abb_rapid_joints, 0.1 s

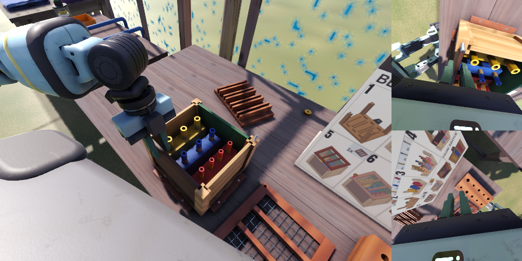R joints 160 64 -108 106 -68 104 101, 440 -365 302, 0 0 -100, -86 -51 0, 14. L joints 116 66 -83 137 101 -82 -36, 341 215 135, -8 -24 -97, 96 -29 0, 18. Torso joints 387. Base. Head 29 52. Camera 188 36 483, 55 30 -78, 48 -88 0
T_ROB_R: MoveAbsJ [160.0,64.4,-108.1,105.7,-67.5,104.3,100.9], vmax, fine, tool0;
T_ROB_R: g_MoveTo 14.3;
T_ROB_L: MoveAbsJ [115.9,66.3,-83.1,137.3,101.4,-82.1,-36.5], vmax, fine, tool0;
T_ROB_L: g_MoveTo 18.5;
Set_torso [386.7];
Set_base [0.0,0.0,0.0];
Set_head [28.7,51.5];

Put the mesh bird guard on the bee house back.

T_ROB_R: MoveAbsJ [159.8,64.4,-108.2,105.7,-67.7,104.1,100.9], vmax, fine, tool0;
T_ROB_L: MoveAbsJ [120.8,63.4,-79.8,136.2,107.9,-85.8,-33.3], vmax, fine, tool0;
Set_torso [387.9];
Set_base [0.0,-0.1,0.0];
